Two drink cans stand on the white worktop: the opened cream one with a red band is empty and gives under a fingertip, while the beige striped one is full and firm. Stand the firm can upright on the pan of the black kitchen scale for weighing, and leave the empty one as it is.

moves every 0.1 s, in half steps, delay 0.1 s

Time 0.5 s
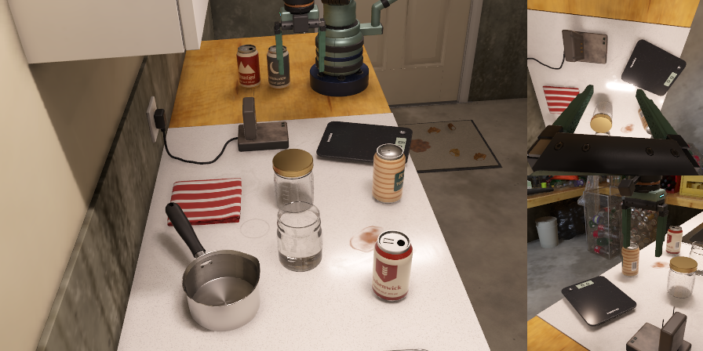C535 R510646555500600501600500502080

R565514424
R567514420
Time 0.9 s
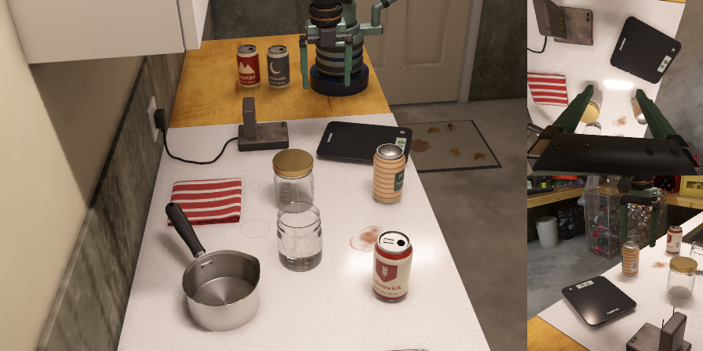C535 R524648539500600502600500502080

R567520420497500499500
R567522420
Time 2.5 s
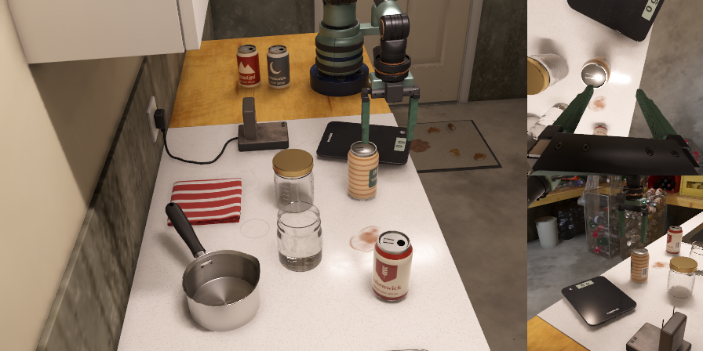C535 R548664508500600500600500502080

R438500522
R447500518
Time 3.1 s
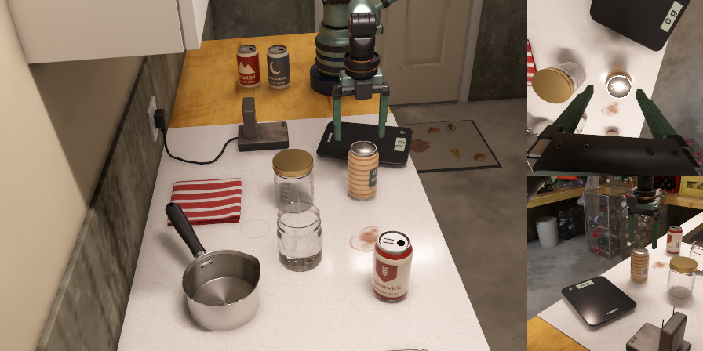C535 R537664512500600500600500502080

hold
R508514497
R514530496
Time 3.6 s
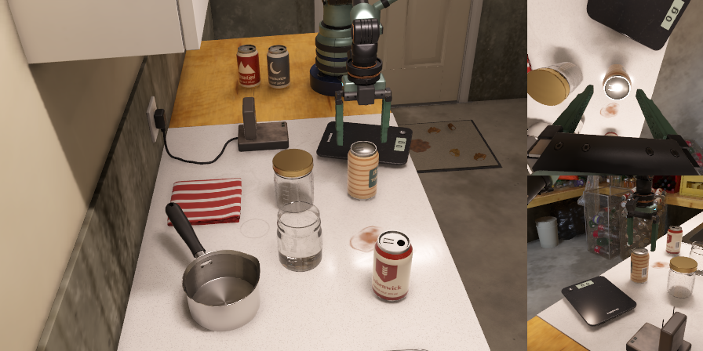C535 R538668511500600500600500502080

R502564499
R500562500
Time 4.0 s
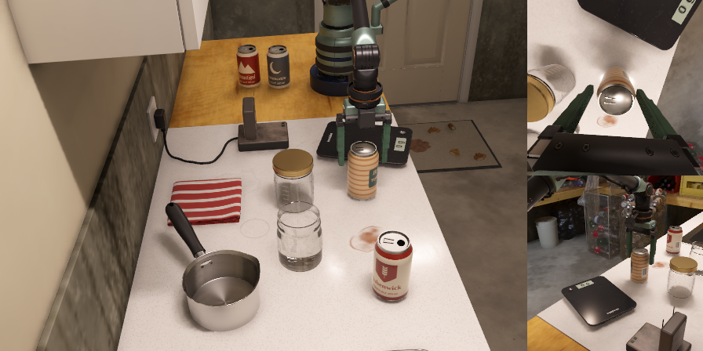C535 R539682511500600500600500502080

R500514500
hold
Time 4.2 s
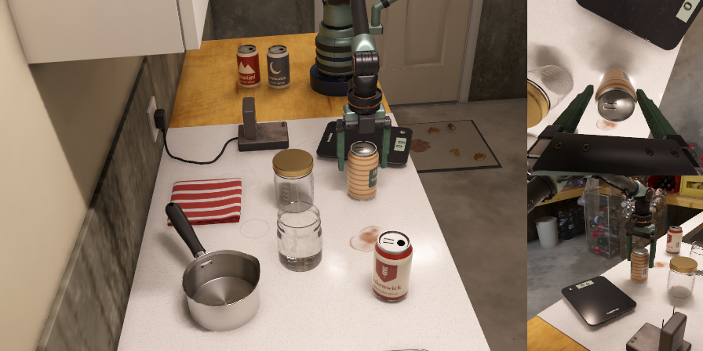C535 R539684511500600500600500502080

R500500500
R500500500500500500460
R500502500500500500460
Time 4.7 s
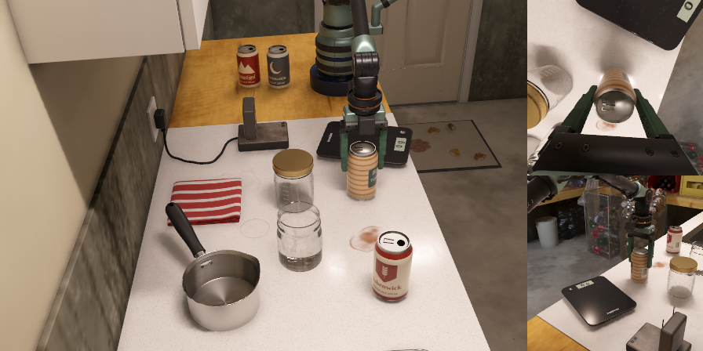C535 R539684511500600500600500502066

R500502500500500500490
R500502500500500500490
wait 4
R500482500
R501462504
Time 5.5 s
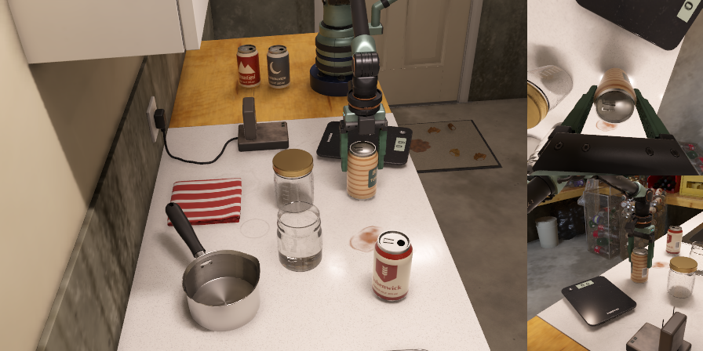C535 R539684511500600500600500502066

R501440523
R504434550
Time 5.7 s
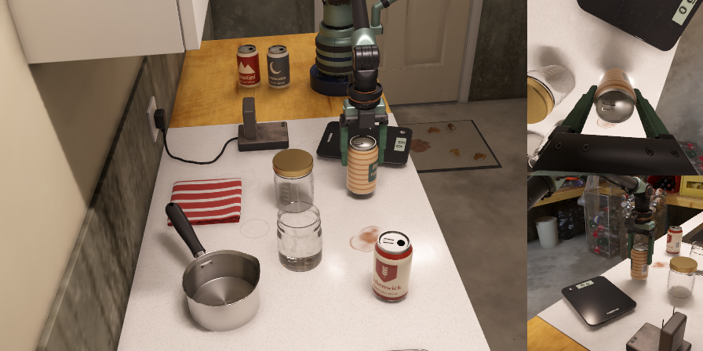C535 R539679512500600500600500502066

R506452575
R507480591
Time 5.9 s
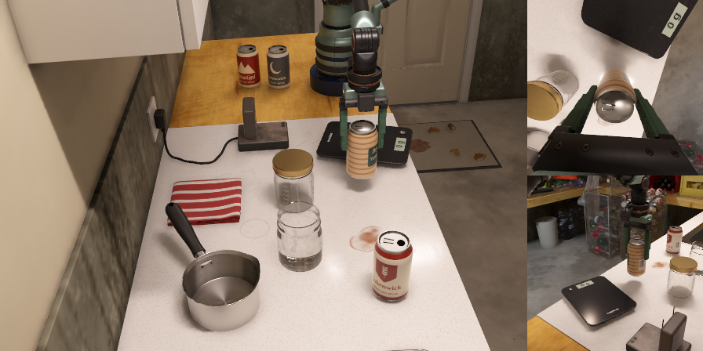C535 R539672521500600499600500502066

R508496600
R509498602
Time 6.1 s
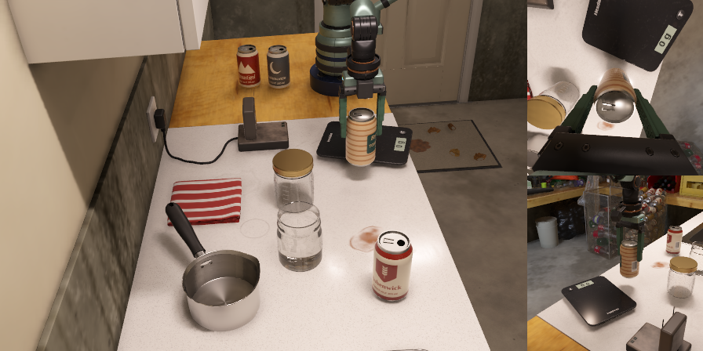C535 R540671531500600499600500502066

R508498600
R507500598
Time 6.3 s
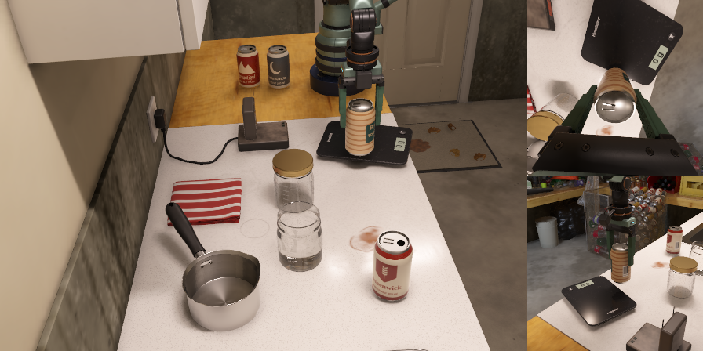C535 R541671542500600499600500502066

R507502591
R506504579
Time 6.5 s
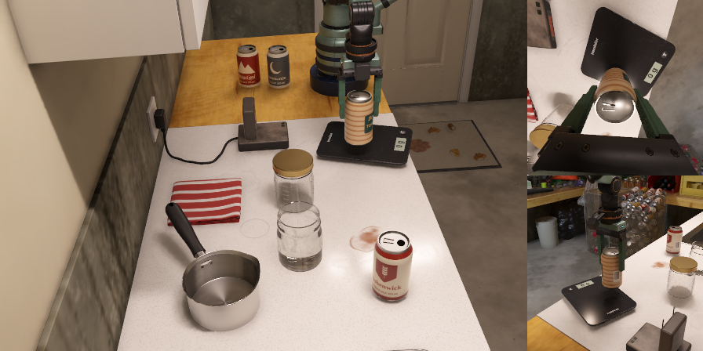C535 R542672550500600499600500502066

R504508554
R502512529
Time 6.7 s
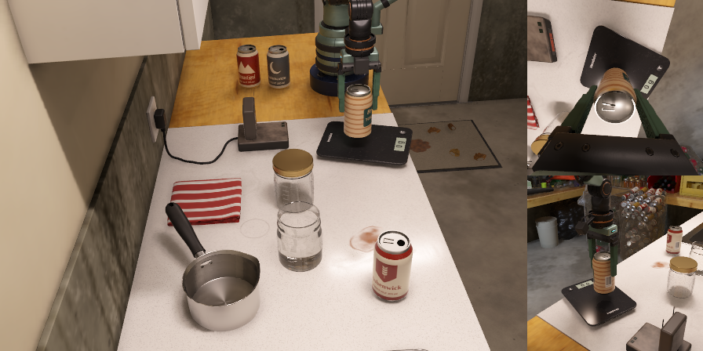C535 R542673558500600500600500502066

R500508512
hold
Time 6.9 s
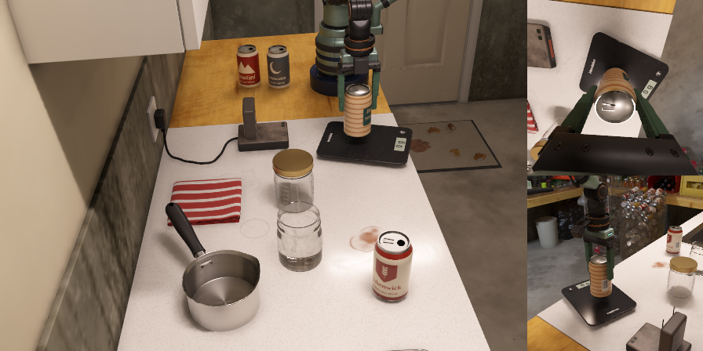C535 R542674560500600500600500502066

hold
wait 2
R502508499
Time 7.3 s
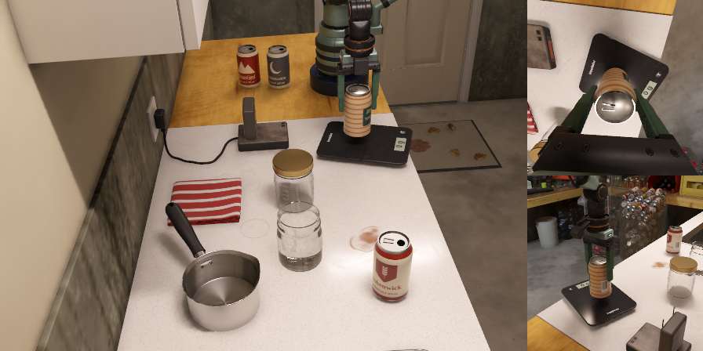C535 R542674560500600500600500502066

R502520499
R500522500
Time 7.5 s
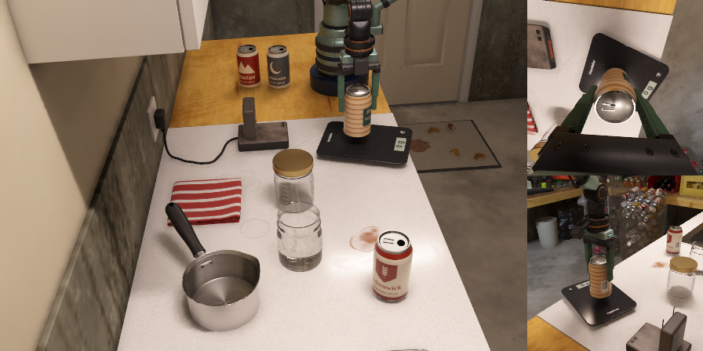C535 R542675560500600500600500502066

R500518500
R500512500
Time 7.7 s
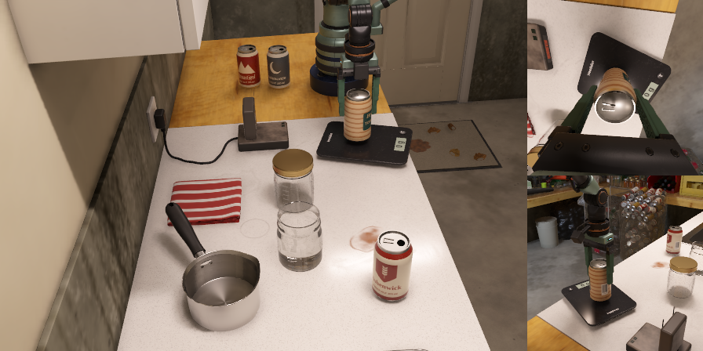C535 R542678560500600500600500502066

R500508500
hold
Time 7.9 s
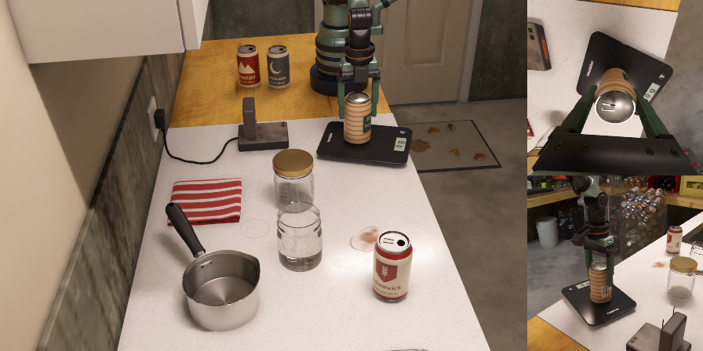C535 R542679560500600500600500502066

hold
R499504498500500500514
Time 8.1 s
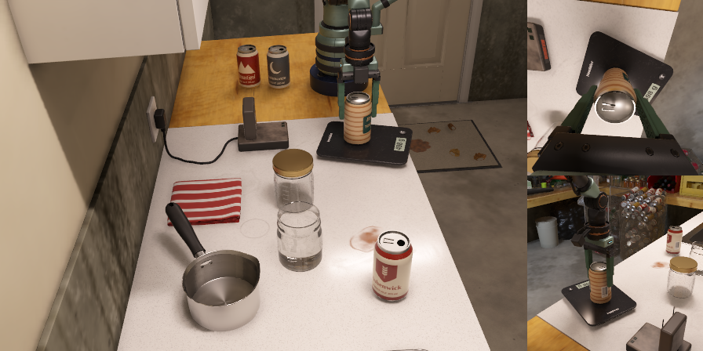C535 R542679560500600500600500502066

hold
hold
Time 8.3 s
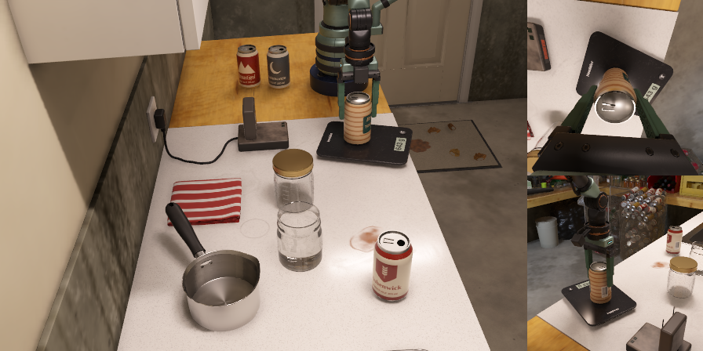C535 R542679560500600500600500502066

hold
R501496502
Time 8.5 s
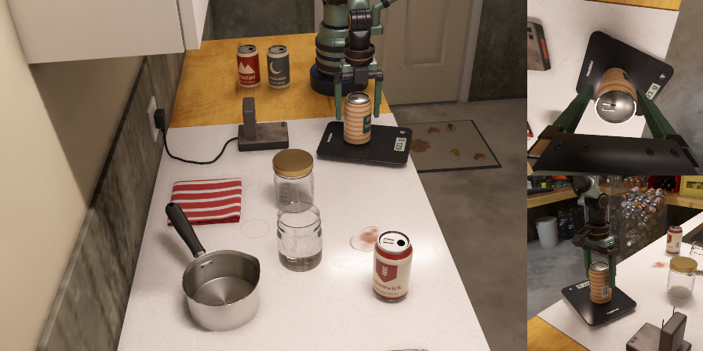C535 R542680560500600500600500502080

R501486502
R500466500
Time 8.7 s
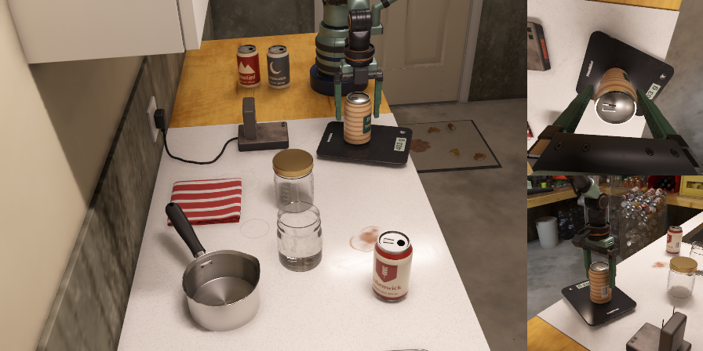C535 R542679560500600500600500502080

R500444500
R500426500
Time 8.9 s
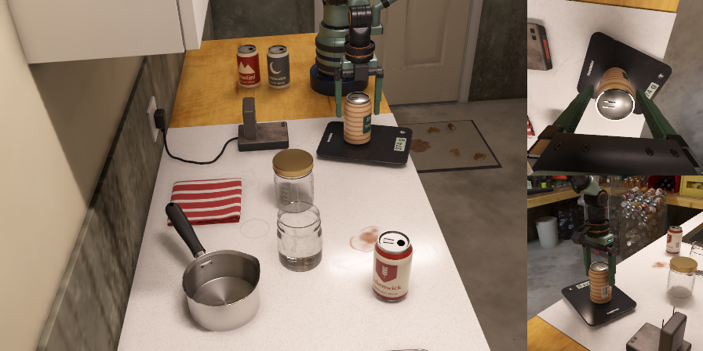C535 R542676560500600500600500502080

R499416503
R498412501
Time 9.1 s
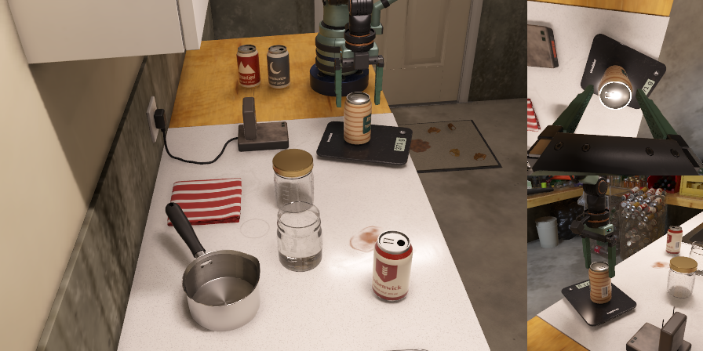C535 R542666560500600500600500502080

R500414500
R500428500
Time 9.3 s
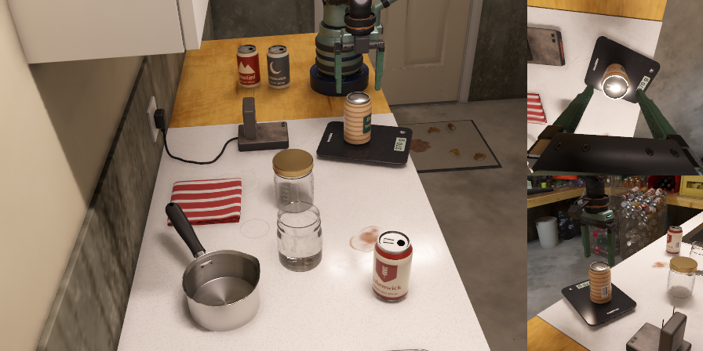C535 R542659560500600500600500502080

R501450502
R500472500
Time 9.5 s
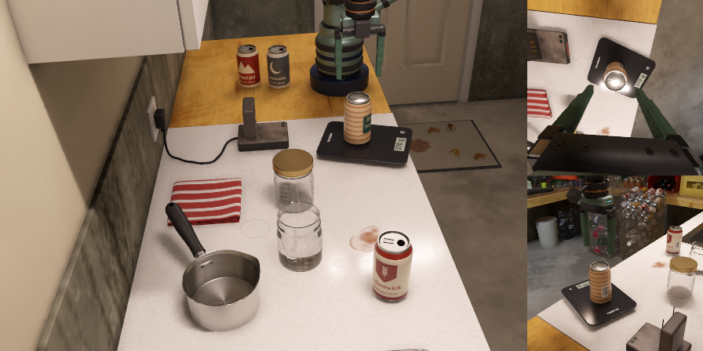C535 R542651560500600500600500502080

hold
R500498500
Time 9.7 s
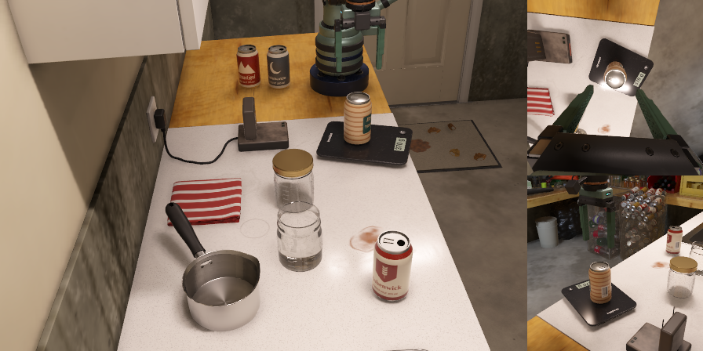C535 R542647560500600500600500502080

hold
hold
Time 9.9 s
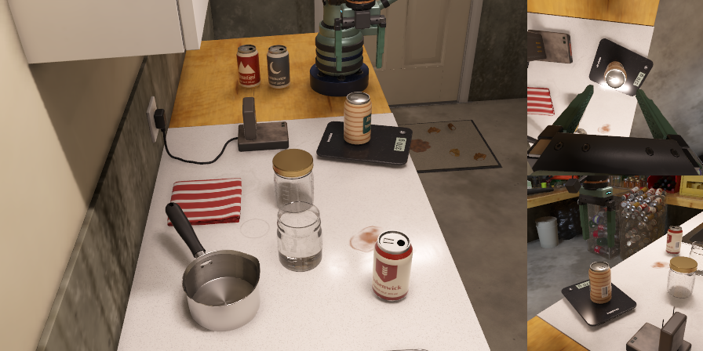C535 R542647560500600500600500502080

hold
hold
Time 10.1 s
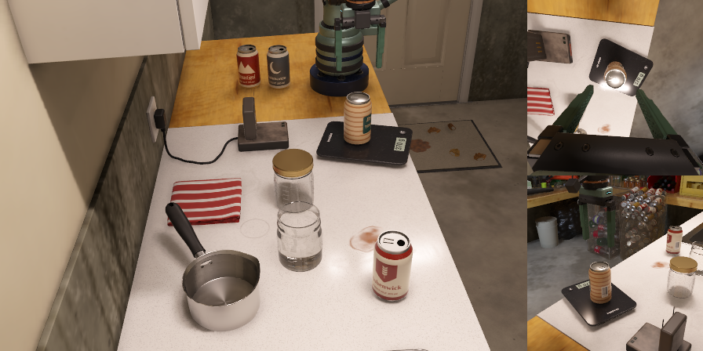C535 R542647560500600500600500502080

hold
hold
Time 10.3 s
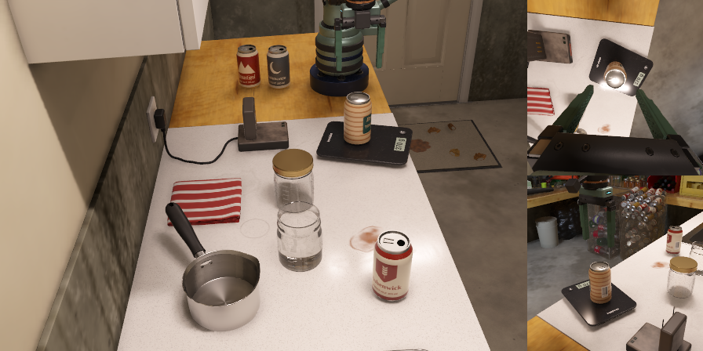C535 R542647560500600500600500502080

hold
hold
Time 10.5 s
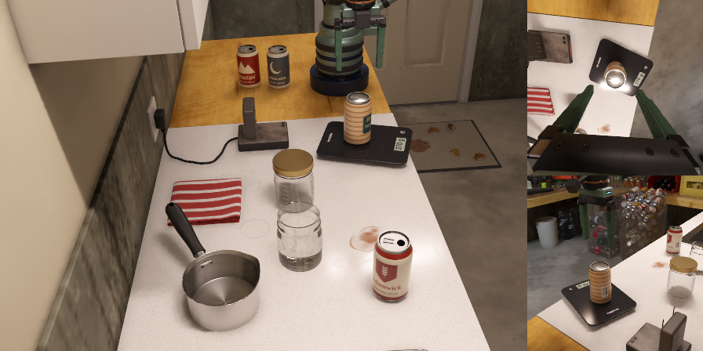C535 R542647560500600500600500502080

done
